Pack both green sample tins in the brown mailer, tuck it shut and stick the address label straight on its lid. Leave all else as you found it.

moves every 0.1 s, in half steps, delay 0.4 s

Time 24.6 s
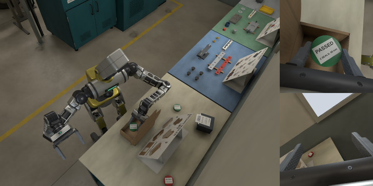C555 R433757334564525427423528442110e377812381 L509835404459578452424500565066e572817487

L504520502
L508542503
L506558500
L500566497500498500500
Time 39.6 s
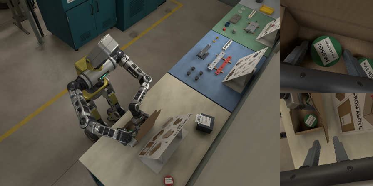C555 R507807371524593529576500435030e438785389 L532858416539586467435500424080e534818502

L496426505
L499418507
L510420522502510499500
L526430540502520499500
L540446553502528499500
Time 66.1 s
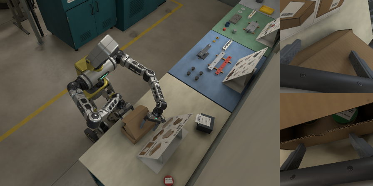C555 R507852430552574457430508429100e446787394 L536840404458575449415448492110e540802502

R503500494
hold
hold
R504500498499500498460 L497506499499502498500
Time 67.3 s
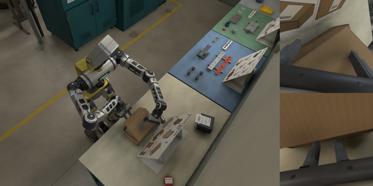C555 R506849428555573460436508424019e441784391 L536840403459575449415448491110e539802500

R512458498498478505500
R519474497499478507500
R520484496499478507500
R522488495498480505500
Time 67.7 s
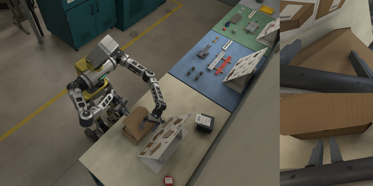C555 R500834433557575466443506418016e436774390 L536841403459575449415448491110e539802500

R522490495498480505500
R520492496498482505500
R517494498500486504500
R509496500499492503500
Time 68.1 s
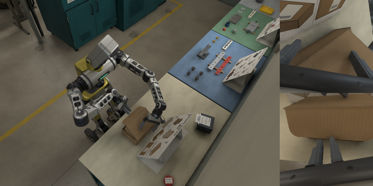C555 R504828432558578475458503409016e430770389 L536841403459575449415448491110e539802500

hold
hold
hold
R505498497500504500500
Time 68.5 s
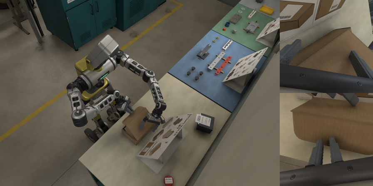C555 R508826432558580482470500405016e429770389 L536841403459575449415448491110e539802500

R509498495500506500500
R506508499
R501520502e507504501 L498500501
R496526502e504506500 L493498504501500502500
R495526503 L489494508502500504500
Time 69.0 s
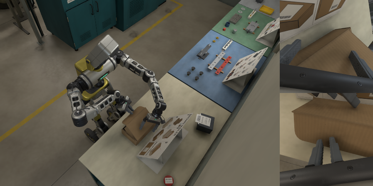C555 R509825431557580482470500405016e429769389 L536841403459575449415448491110e539802500

R498522501 L484494509504500503500
R501518497 L486494508
R503514494 L492500506500502500500
R507512492 L497504504497504499500
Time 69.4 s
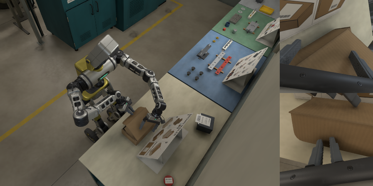C555 R509829431557580481469500405016e431770389 L535840403459575449415448491110e539802501

R509510491 L498506501496504497500
R510508490 L499510503498504496500
R512504489 L497510504
R512500489 L496512505501504497500
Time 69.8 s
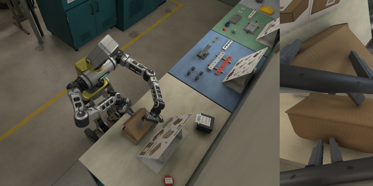C555 R509832431557580481469500405015e431772389 L532839405458576450416447491110e540802503

R509496491
hold
hold
R503496496
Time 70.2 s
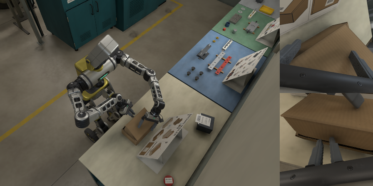C555 R511834429557580481469500405015e432774388 L532840405458575449415448493110e541802504

hold
R503500496 L497518504502504495500
R503504496 L496522505502506495500
R504506498 L496526505502508495500
R502508499 L497528506501508493500
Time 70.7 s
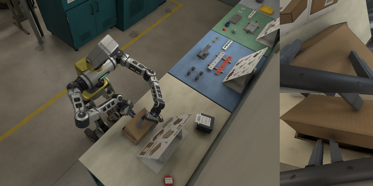C555 R512834429557580482469500405015e432774388 L532840405457574448415447494110e541803504

R500512500 L497530506
R500514500 L498530505
R500510500 L500530504503504494500
R500506500 L500528504
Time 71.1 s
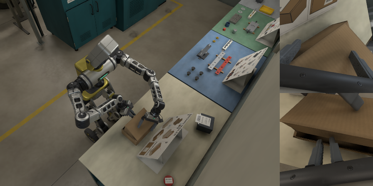C555 R512836429556581482469500405015e432775388 L532841405457574448415448497110e540803504

R499500503e504494503 L500526504502504495500
R496494505 L500524504
R497492504
hold
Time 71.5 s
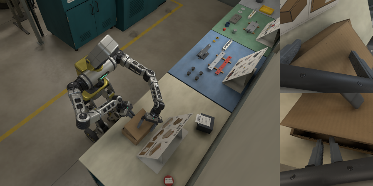C555 R511840429556580482469500405015e433777388 L532843406456574449414448499110e540805504

L501518502
hold
hold
hold
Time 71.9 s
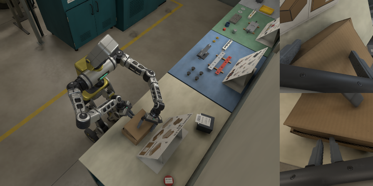C555 R510840430556581482469500405015e433777388 L532844406456573448415448499110e540805504

R491488509499498498500
R481480519500494496500 L501520502
R480468522499486494500 L503516501
R488456516499478494500 L504508498502500495500
R504458495499472494500
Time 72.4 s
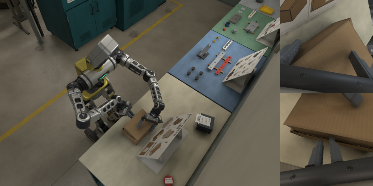C555 R510840430556581481469500405015e433777388 L532844406456573448415448500110e540805504

R519466472499470494500 L504508498
R529482444499474494500e442500486
R533498426499480494500e450508488 L505504502
R524520439500484496500e468518490 L515478508
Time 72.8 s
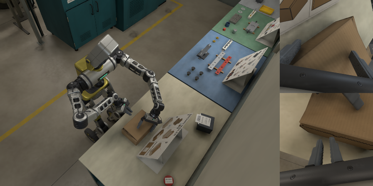C555 R506833434561578487478500402016e428774387 L531846406456575450414449500110e540806504

R512538467501488497500 L529450516499498498500
R502546495 L544440526494490501500
R497550511 L560450531488482504500
R497544515 L566464535486476508500
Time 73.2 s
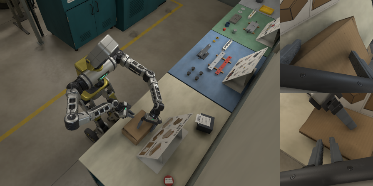C555 R511829424566575498498500400016e417774384 L532846406457575450414450500110e540806504

R498534510 L565476536485472510500
R498520505 L561484533483470511500
R499502503 L557486531482470509500
R500474500 L552488529482470509500
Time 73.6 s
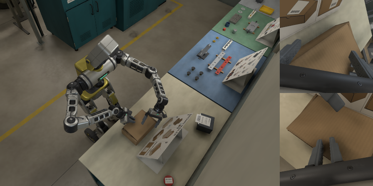C555 R512838420567574502503500400016e416780383 L541835411460572443414449496110e545802512

R500448496500498500500e491462505 L547490529483470511500
R499446485500488500500 L546492530482470512500
R498460476502476499500 L545494528482472512500
R501472468501472497500 L544496526483472511500
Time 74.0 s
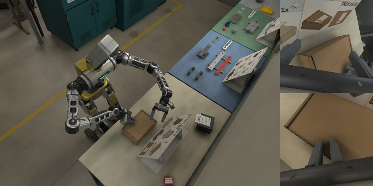C555 R512842422567574502503500400016e417783383 L555831419470561427421441484110e549805527

R500474466500470496500 L541496526483470511500
R500476466500470496500 L541498526483470514500
R500476466501470497500 L541500526483472514500
R499478469501470497500 L539500527483472511500
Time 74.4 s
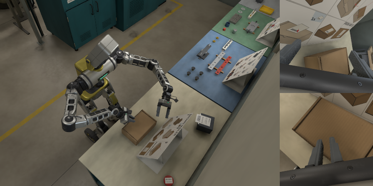C555 R512832419567574509512501401016e412776383 L565829425483548414431432475110e549809539

R497478470501470497500 L538500525483472511500
R497476470501470497500 L537502523484470513500
R499478469503472496500 L537504523484472513500e498488526
R499484478501480497500 L530500518487478509500e501484518
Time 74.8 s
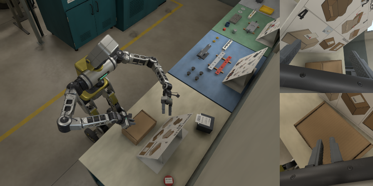C555 R512827411565572524534501406016e406778383 L575828431499536407445422471110e548812549

R500492487499488498500 L523502513490482507500
R500494491499490498500 L520502512492484506500e500490509
R498494492500492500500 L517502511492486506500e498504508
R499496494500496500500 L515502508490488507500
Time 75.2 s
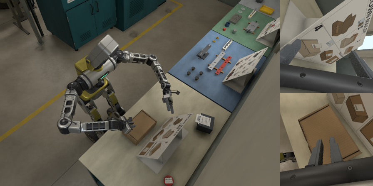C555 R511821404560570539554501416016e406783382 L583828436517525405459414470110e547811555

L520502512490484507500
R500500500 L527504517489480508500
L536504521488476511500
L541504521486472512500
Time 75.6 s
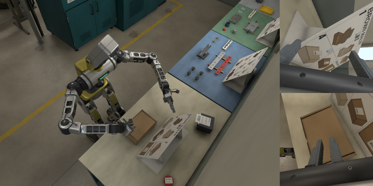C555 R511820402557570544561500420016e408783382 L588829439528519406467410472110e547809557

L545506521484470513500
L547506520483470514500
L546504518484470513500
L548504517484468513500
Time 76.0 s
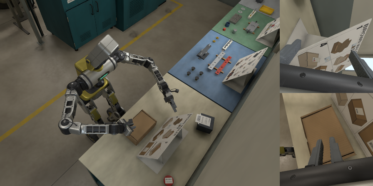C555 R511819401557570544561500421016e408784382 L593829442540514409478406476110e541825557

L551504516484468513500e452552424
L552506513484472513500e455540415
L546502509488476511500e465524421
L534500504492482506500e477510435
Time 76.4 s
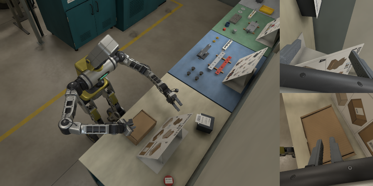C555 R511819401557570544561500421016e408784382 L603830446558509419493402484110e532841549

L521498500495490503500
hold
hold
hold
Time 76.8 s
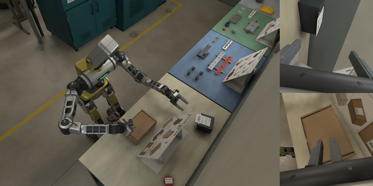C555 R511820401557570544561500421016e408784382 L614832450573507432505400495110e523849533

hold
hold
L499498498
L499496498
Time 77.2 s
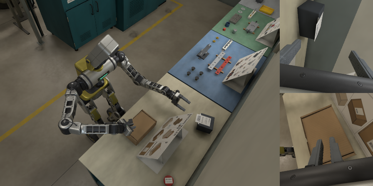C555 R511819401557570544561500421016e408783382 L617832450576507435507400497110e521849528

hold
L500500500
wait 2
L499500498
L498496496
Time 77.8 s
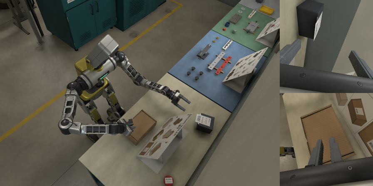C555 R511819401557570544561500421016e408783382 L617831450576506435506400498110e521849528

L494492492498504496500
L491488487497508495500e505498504
L490486485497510495500e504498503
L486478483496512493500e506496503
L482474480495512491500e509494509
L481472478492514489500e510494510
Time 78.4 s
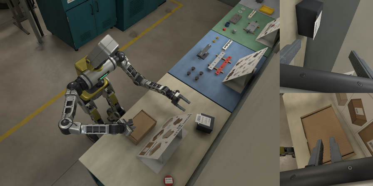C555 R511819401557570544561500421016e408783382 L616830448575505434505400498110e521849528

L479470477492514489500e512494509
L478468480492514489500e512492509
L479464482491512487500e513490511
L480464484489512488500e514490513
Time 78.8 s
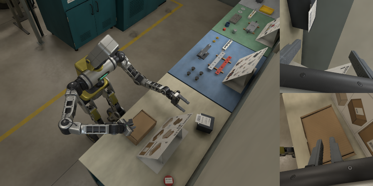C555 R511819401557570544561500421016e408783382 L613826445569500428500400501110e523848529

L483464489487510489500e515490515
L486466494487506489500e515488515
L487470498488504491500e513488516
L492474502489502492500e516488517
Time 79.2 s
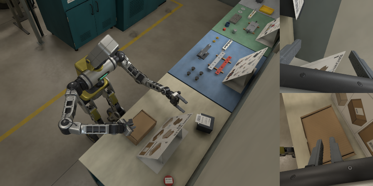C555 R511819401557570544561500421016e408783382 L608819440561488422491401508110e525847531

L498478505490500494500e516488517
L504484507490496498500e515486515
L510490510494494501500e515486515
L514498513497492504500e512488514
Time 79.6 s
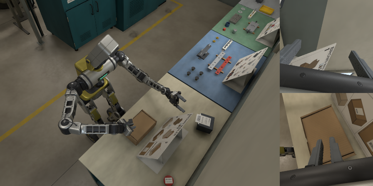C555 R511819401557570544561500421016e408783382 L605811438555476420484403518110e528845534

L518508513498490505500e512488514
L521518514502488508500e513486516
L522524515506488511500e510488515
L521530514507488512500e510488515
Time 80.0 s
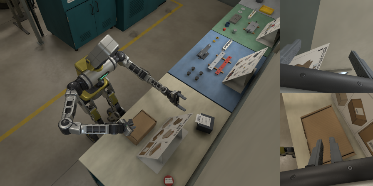C555 R511819401557570544561500421016e408783382 L606808440557470423481405524110e531842537

L520534512509490513500e510488515
L519538515512490514500e509488513
L517540514512492514500e507488512
L513540511514492513500e508488511
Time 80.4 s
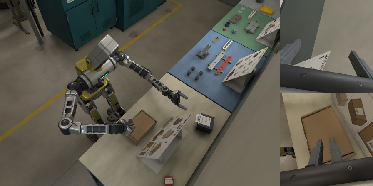C555 R511819401557570544561500421016e408783382 L610811443565474428485403521110e534839541

L510538510514494513500e507490510
L507536510513496511500e506492511
L506534508512496509500e505492509
L504530507510498510500e506494506
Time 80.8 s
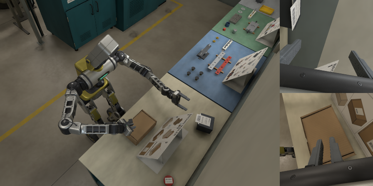C555 R511819401557570544561500421016e408783382 L614819446572487432494401512110e536837543

L503522505506498508500
L502516504506498506500
L501512502
L501504502503500501500
